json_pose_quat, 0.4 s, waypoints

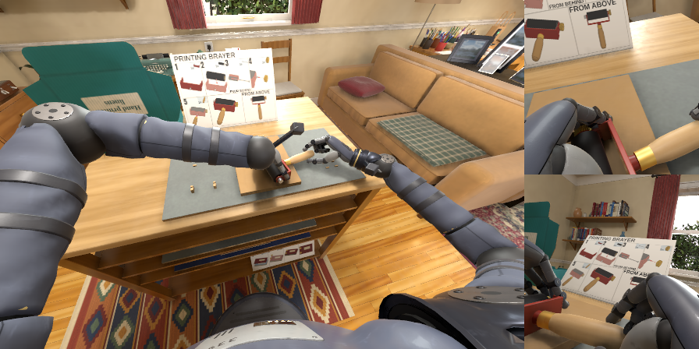R 546 -238 55, 29 76 -58, 70 24 67, 14, tips 16 27 124, 15 68 125, 6 43 74, -10 40 66, -21 39 59. L 525 -122 53, 12 -46 -88, -97 -24 -1, 96, tips 17 24 118, 22 -104 125, 5 -99 127, -11 -109 121, -27 -101 104. Head -8 49. Camera 115 -12 464, 66 -9 -75, -14 -99 0
{"right": {"position": [0.546, -0.238, 0.055], "rotation": [0.058, -0.413, -0.786, -0.456], "gripper": 0.014, "thumb": [0.016, 0.027, 0.124], "index": [0.015, 0.068, 0.125], "middle": [0.006, 0.043, 0.074], "ring": [-0.010, 0.040, 0.066], "little": [-0.021, 0.039, 0.059]}, "left": {"position": [0.525, -0.122, 0.053], "rotation": [0.146, 0.762, -0.600, 0.196], "gripper": 0.096, "thumb": [0.017, 0.024, 0.118], "index": [0.022, -0.104, 0.125], "middle": [0.005, -0.099, 0.127], "ring": [-0.011, -0.109, 0.121], "little": [-0.027, -0.101, 0.104]}, "head": [-0.144, 0.850]}

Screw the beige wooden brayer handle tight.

{"right": {"position": [0.547, -0.238, 0.056], "rotation": [0.174, -0.496, -0.782, -0.333], "gripper": 0.000, "thumb": [0.017, 0.050, 0.116], "index": [0.018, 0.045, 0.117], "middle": [0.006, 0.043, 0.071], "ring": [-0.010, 0.040, 0.063], "little": [-0.020, 0.039, 0.056]}, "left": {"position": [0.525, -0.122, 0.046], "rotation": [0.150, 0.764, -0.597, 0.191], "gripper": 0.095, "thumb": [0.012, 0.004, 0.123], "index": [0.020, -0.080, 0.129], "middle": [0.004, -0.097, 0.127], "ring": [-0.011, -0.098, 0.124], "little": [-0.025, -0.099, 0.105]}}
